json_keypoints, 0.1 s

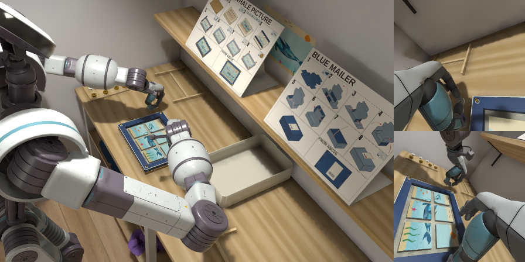R 582 132 93, 7 14 -99, 50 85 16, 110, tips 22 -7 153, 34 123 155, 9 123 155. L 642 429 54, -1 1 -100, -86 -51 0, 5, tips 24 -39 134, 27 -73 136, 9 -55 81. Base. Camera -26 -972 1342, 40 61 -68, 86 -51 5
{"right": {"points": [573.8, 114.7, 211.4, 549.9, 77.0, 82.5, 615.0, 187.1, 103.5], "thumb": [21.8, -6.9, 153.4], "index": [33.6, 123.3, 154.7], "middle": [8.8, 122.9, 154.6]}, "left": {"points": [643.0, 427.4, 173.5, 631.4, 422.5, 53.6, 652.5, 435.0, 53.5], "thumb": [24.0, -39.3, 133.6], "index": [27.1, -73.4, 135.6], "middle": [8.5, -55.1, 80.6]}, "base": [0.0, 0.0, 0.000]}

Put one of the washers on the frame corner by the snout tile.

{"right": {"points": [573.8, 114.9, 211.9, 549.9, 77.4, 82.9, 615.0, 187.3, 104.0], "thumb": [21.5, -6.9, 153.3], "index": [33.5, 122.8, 154.3], "middle": [9.2, 123.0, 154.9]}, "left": {"points": [647.2, 407.8, 174.5, 637.5, 403.8, 54.6, 654.8, 414.0, 54.5], "thumb": [24.2, -42.4, 131.8], "index": [27.7, -69.7, 134.0], "middle": [8.5, -54.5, 81.2]}, "base": [0.0, -0.1, 0.000]}
